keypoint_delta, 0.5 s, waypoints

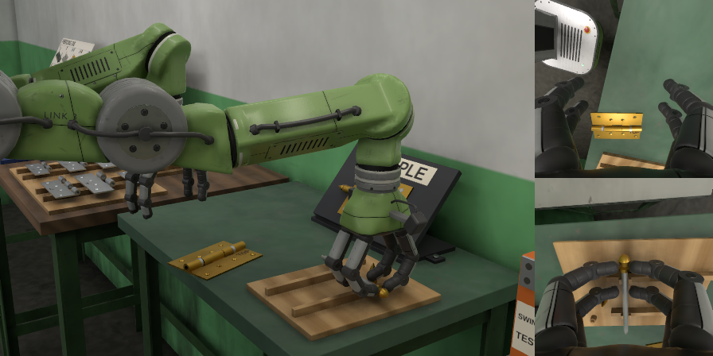R 145 395 804, 0 100 0, -86 0 -50, 12, tips 18 -14 131, 18 14 131, -18 14 130, -18 -14 131. L -171 344 1050, 0 100 0, 67 0 74, 104, tips 18 60 147, 18 -60 147, -18 -60 147, -18 60 147. Base. Camera 415, 0 28 96, 100 0 0

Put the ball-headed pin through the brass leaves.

R500500500504500502496500498t500499500i500500500m500497501r500508500 L500500500503500503497500496t500500500i500500500m500500500r500500500 B500500500
